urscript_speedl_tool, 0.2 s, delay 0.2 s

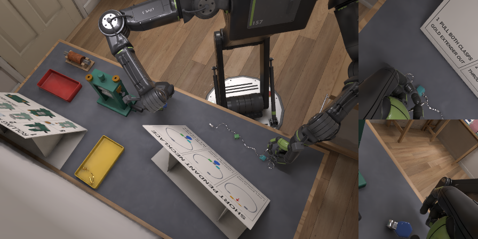R -186 973 539, 0 100 0, 6 0 100, 23, tips 17 21 106, 17 73 107, 7 43 74, -10 40 66, -22 39 60. L 200 960 311, -70 59 39, -21 -70 68, 0, tips 17 -38 106, 19 -52 108, 7 -45 63, -10 -43 57, -22 -41 52. Base. Camera 1871, -11 90 42, 99 12 0

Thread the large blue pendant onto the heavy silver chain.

speedl(in_tool([0.000, 0.000, 0.000, 0.00, 0.00, 0.00]), a=5) # right
rq_move(196) # right
set_thumb([0.000, 0.000, 0.000]) # right
set_index([0.000, 0.000, 0.000]) # right
set_middle([0.000, 0.000, 0.000]) # right
set_ring([0.000, 0.000, 0.000]) # right
set_little([0.000, 0.000, 0.000]) # right
speedl(in_tool([0.009, 0.031, -0.044, -0.19, 0.60, 0.24]), a=5) # left
rq_move(255) # left
set_thumb([0.000, 0.000, 0.000]) # left
set_index([0.000, 0.000, 0.000]) # left
set_middle([0.000, 0.000, 0.000]) # left
set_ring([0.000, 0.000, 0.000]) # left
set_little([0.000, 0.000, 0.000]) # left
set_base([0.000, 0.000, 0.00])
